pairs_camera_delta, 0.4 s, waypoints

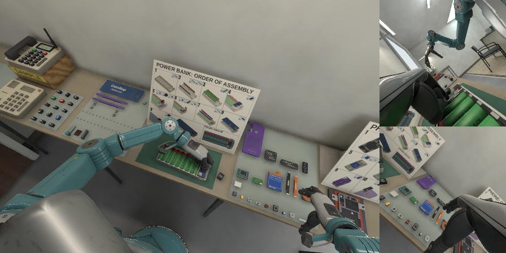R 351 261 579, -5 51 86, 33 -80 50, 96, tips 15 -12 123, 21 106 124, 4 106 125. L 65 167 761, 38 75 54, -75 -9 65, 0, tips 21 -44 80, 17 -49 125, 6 -43 75. Base. Camera 1620, 5 -52 -86

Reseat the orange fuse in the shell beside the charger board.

R: position x=+0 y=+0 z=+0 thumb thumb_x=+0 thumb_y=+0 thumb_z=+0 | L: position x=+2 y=+1 z=-1 rotation rx=+0.0 ry=-0.1 rz=+0.0 thumb thumb_x=+0 thumb_y=+0 thumb_z=+0 index index_x=-1 index_y=+0 index_z=+0 middle middle_x=+0 middle_y=+0 middle_z=+0 | base forward=+0 left=+0 turn_left=+0.0
